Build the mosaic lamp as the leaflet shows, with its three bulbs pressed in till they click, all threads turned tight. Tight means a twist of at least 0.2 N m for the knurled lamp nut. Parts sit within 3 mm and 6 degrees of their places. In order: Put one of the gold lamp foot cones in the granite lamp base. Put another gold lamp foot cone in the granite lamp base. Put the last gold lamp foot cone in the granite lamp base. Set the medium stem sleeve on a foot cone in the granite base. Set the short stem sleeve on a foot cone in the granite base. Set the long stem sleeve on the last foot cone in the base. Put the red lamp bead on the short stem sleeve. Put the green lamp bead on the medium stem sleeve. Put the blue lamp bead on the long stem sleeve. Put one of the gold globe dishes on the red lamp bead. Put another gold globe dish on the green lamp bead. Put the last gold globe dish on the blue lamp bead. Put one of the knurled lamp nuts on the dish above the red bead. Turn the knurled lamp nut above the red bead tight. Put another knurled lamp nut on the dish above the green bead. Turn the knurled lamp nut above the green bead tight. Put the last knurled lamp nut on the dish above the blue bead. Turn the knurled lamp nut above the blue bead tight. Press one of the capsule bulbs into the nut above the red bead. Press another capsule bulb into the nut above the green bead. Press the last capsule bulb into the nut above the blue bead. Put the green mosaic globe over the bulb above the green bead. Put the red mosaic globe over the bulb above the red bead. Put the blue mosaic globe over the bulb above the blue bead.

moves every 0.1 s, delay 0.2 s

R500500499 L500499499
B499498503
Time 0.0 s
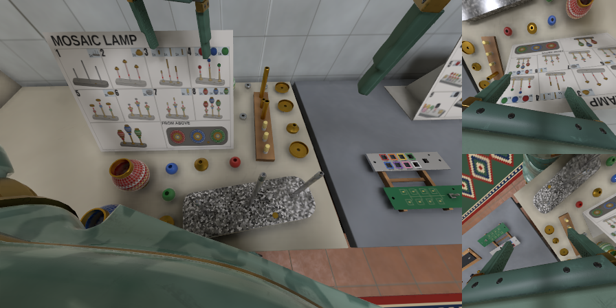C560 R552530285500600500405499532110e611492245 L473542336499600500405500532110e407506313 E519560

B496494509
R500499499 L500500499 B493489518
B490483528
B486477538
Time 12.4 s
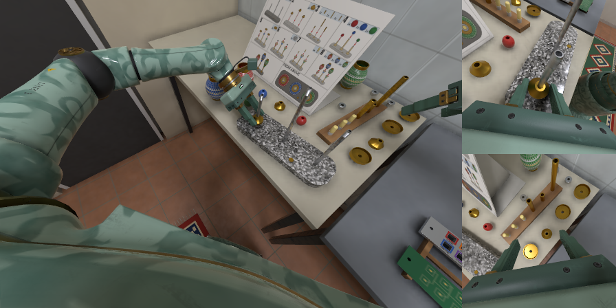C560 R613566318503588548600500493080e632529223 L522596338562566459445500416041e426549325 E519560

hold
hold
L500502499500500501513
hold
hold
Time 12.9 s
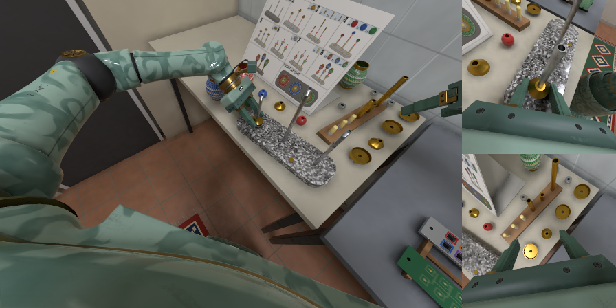C560 R613566318503588548600500493080e633529223 L522596338563566459445500416041e426549325 E519560

hold
hold
hold
L494497503
L489491506
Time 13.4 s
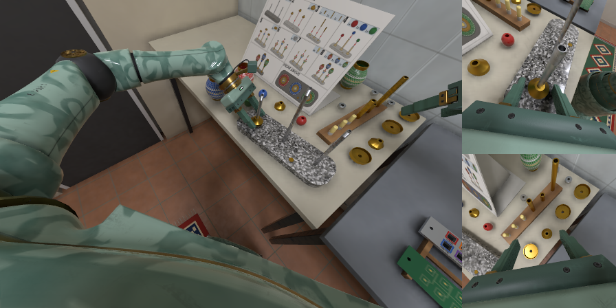C560 R613566318503588548600500493080e633529223 L522596338562566459445500416054e426549325 E519560

L487485508
L486484509
L486484509
L486485509502501500510e492497498
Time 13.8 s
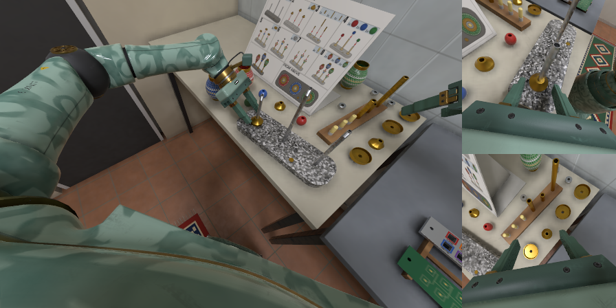C560 R613566318503588548600500493080e633529223 L517592341562567459445500416054e423547324 E519560

L489485507507506499500
L491485506514511499500
L491484508520516499500
L491483509524519499500
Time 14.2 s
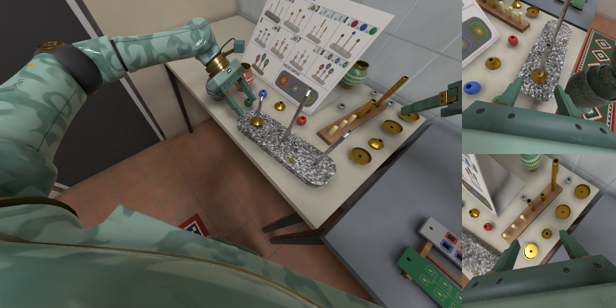C560 R613566318503588548600500493080e633529223 L513586345560570461439509422064e421544324 E519560

L491483511525521500500
L492485512525522500500
L494486513524523501500
L495488512523524501500
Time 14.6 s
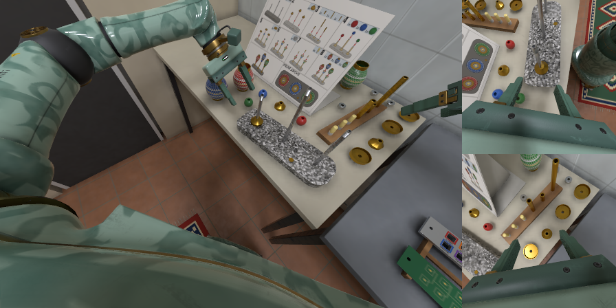C560 R613566318503588548600500493080e633529223 L509579350550582472419533451064e421539325 E519560

L497489512522524501500
L499491512521524502500
L500492513521525503500
L501494512520526503500
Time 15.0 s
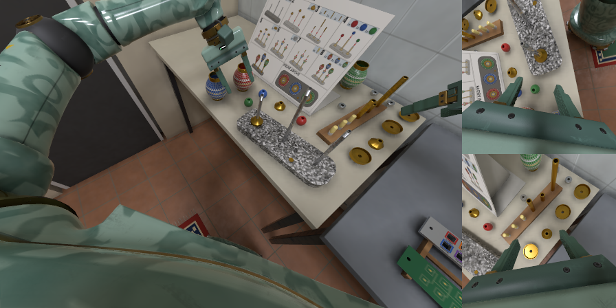C560 R613566318503588548600500493080e633529223 L507574355541590484409541495064e424536325 E519560

L503496511519527504500
L505497510518528504500
L506498509517528504500
L507499508516528505500
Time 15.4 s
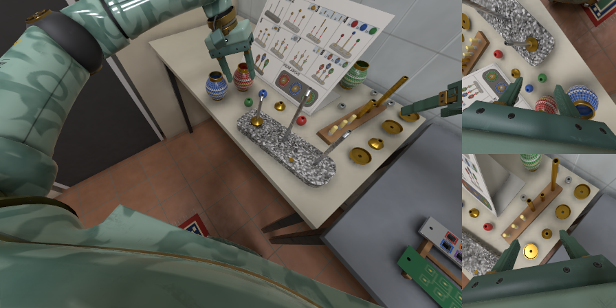C560 R613566318503588548600500493080e633529223 L509572360533594496415531543064e429535326 E519560

L508500508515529506500
L510502507514529506500
L511504506513530506500
L511504504512530507500
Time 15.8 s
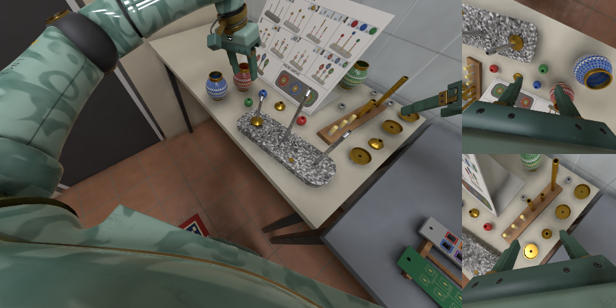C560 R613566318503588548600500493080e632529223 L512573364525597504440512579064e436536327 E519560

L512505503511530507500
L514506503510530508500
L514508503510530508500
L515508501510531508500
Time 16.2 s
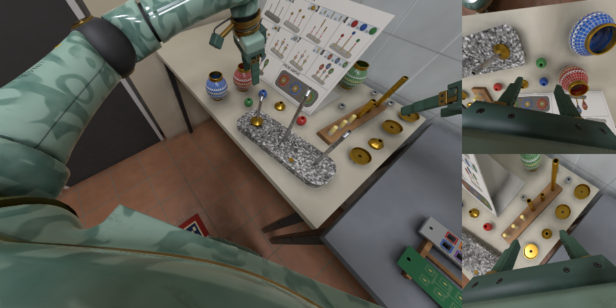C560 R613566318503588548600500493080e633529223 L517575366518598510481493598064e445538327 E519560

L515509500509531508500
L516509500508531508500
L517510499508531509500
L518510498508531509500
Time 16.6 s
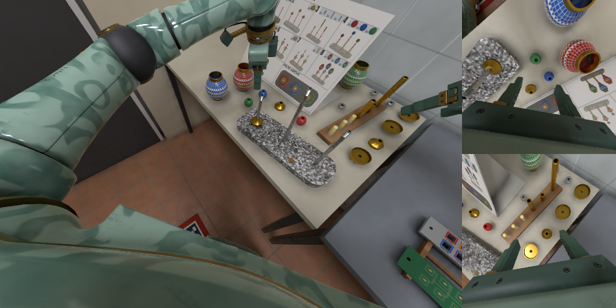C560 R613566318503588548600500493080e633529223 L524579367512598516528482594064e454541326 E519560

L518511497508531509500
L518512497507530509500
L519512497507530510500
L519512496508531510500
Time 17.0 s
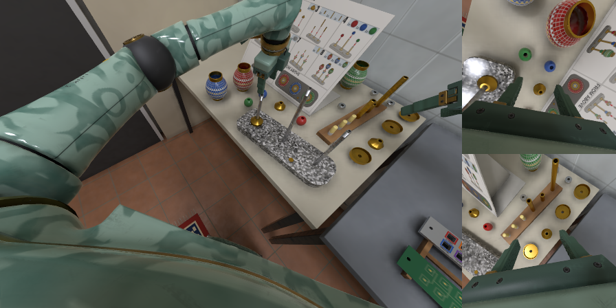C560 R613566318503588548600500493080e633529223 L532584366507597522569480569064e463544324 E519560

L519511496508531510500
L519511497508530511500
L519510498509529511500
L518509499510527510500
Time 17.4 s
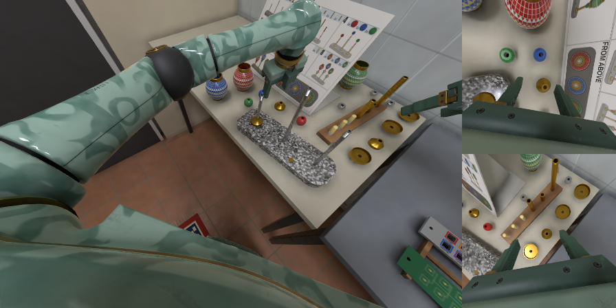C560 R613566318503588548600500493080e633529223 L541590365503595531596489524064e472546320 E519560

L514506502509522508500
L510504503508515506500
L505502502505508503500
hold
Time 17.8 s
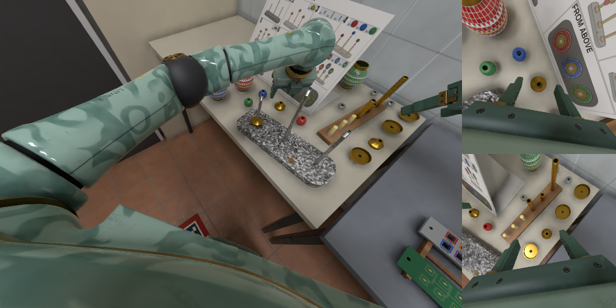C560 R613566318503588548600500493080e632529223 L546592365502591541600499497064e477548317 E519560

hold
hold
L500507500500500500500
L500514500
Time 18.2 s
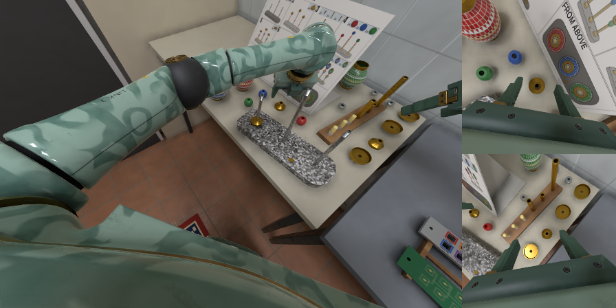C560 R613566318503588548600500493080e633529223 L547593366503591542600500495064e477548317 E519560

L499518500
L499518500
L499517500
L500513499
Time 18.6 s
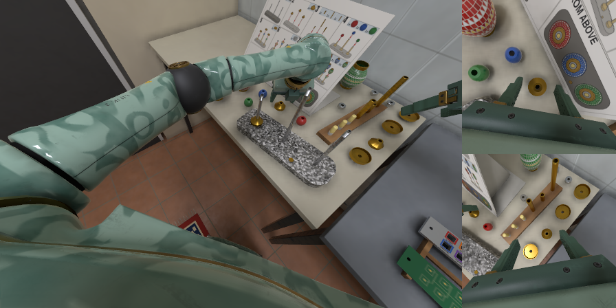C560 R613566318503588548600500493080e633529223 L547600366502591542600500495064e478551316 E519560

L500508499
hold
hold
hold
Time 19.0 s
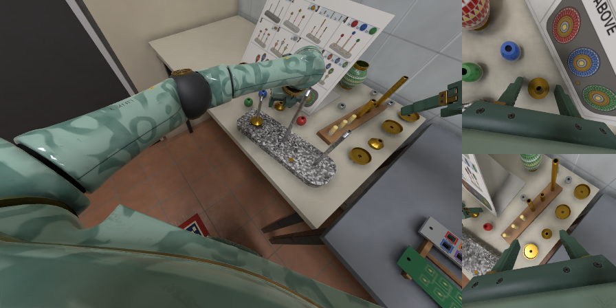C560 R613566318503588548600500493080e632529223 L547604366502591542600500495064e478553316 E519560

L499499500500500500460
L499499500500500500460
L500499500500500500460
L500499499500500500490
L500493499500501500490
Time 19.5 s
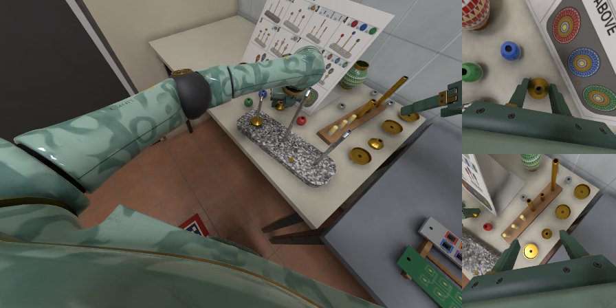C560 R613566318503588548600500493080e632529223 L547604366502591542600500494041e478553316 E519560

L500483499500503500490
L498471495500512500500
L494461488500525500500e466488518
L489455481501535499500e455487521
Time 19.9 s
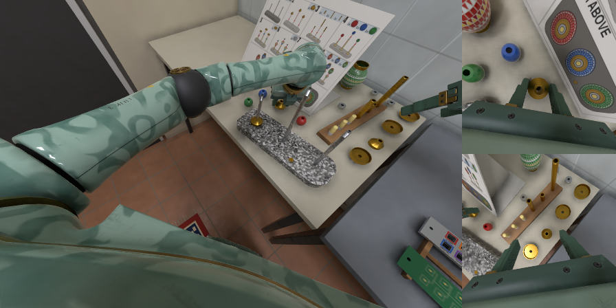C560 R613566318503588548600500493080e632529223 L547599366504591542600500491041e475551317 E519560

L483455476500541499500
L480455472500541500500
L478456470500538500500
L479457467500534501500
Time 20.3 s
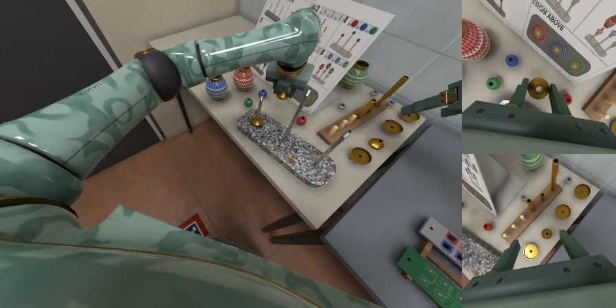C560 R613566318503588548600500493080e633529223 L541582357525590535582500442041e456546325 E519560

L481458465499529501500
L486460461499524500500
L491460458499519500500
L496464456500514500500
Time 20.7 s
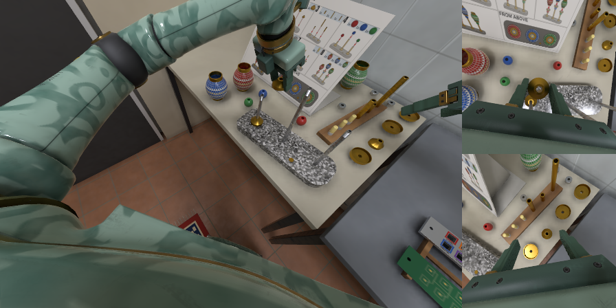C560 R613566318503588548600500493080e633529223 L533564343538590520547500412041e444540327 E519560

L502467454500511500500
L505473459499508501500
L505479467499505501500
L504487479
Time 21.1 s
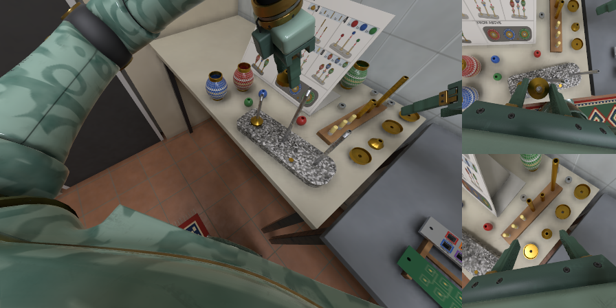C560 R613566318503588548600500493080e633529223 L532550325541590513529501404041e445530327 E519560

L502494490
hold
hold
L508501502
